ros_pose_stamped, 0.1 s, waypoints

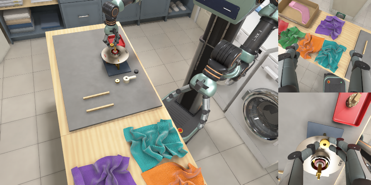R 385 -459 116, 0 0 -100, -99 14 0, 22, tips 0 -21 146, 12 19 147, -12 19 146. L 604 239 349, 58 0 -82, 0 -100 0, 126, tips 0 75 145, 12 -74 147, -12 -74 147. Base. Camera 1025 380 933, -47 -41 -78, -72 69 7
right_pose: {position: {x: 0.3848, y: -0.4587, z: 0.1161}, orientation: {x: 0.657, y: -0.754, z: 0.002, w: 0.000}}
right_gripper: {position: 0.0223}
right_thumb: {thumb_x: 0.0000, thumb_y: -0.0207, thumb_z: 0.1458}
right_index: {index_x: 0.0115, index_y: 0.0188, index_z: 0.1467}
right_middle: {middle_x: -0.0115, middle_y: 0.0186, middle_z: 0.1465}
left_pose: {position: {x: 0.6036, y: 0.2387, z: 0.3489}, orientation: {x: -0.953, y: 0.000, z: -0.304, w: 0.001}}
left_gripper: {position: 0.1261}
left_thumb: {thumb_x: 0.0000, thumb_y: 0.0751, thumb_z: 0.1454}
left_index: {index_x: 0.0115, index_y: -0.0741, index_z: 0.1465}
left_middle: {middle_x: -0.0115, middle_y: -0.0741, middle_z: 0.1465}
base: {forward: 0.0000, left: 0.0000, turn_left: 0.000}

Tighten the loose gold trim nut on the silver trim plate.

right_pose: {position: {x: 0.3842, y: -0.4589, z: 0.1167}, orientation: {x: 0.637, y: -0.771, z: 0.003, w: 0.001}}
right_gripper: {position: 0.0178}
right_thumb: {thumb_x: 0.0000, thumb_y: -0.0217, thumb_z: 0.1458}
right_index: {index_x: 0.0115, index_y: 0.0128, index_z: 0.1468}
right_middle: {middle_x: -0.0115, middle_y: 0.0137, middle_z: 0.1465}
left_pose: {position: {x: 0.6033, y: 0.2388, z: 0.3490}, orientation: {x: -0.954, y: 0.000, z: -0.300, w: 0.002}}
base: {forward: 0.0000, left: 0.0011, turn_left: 0.000}
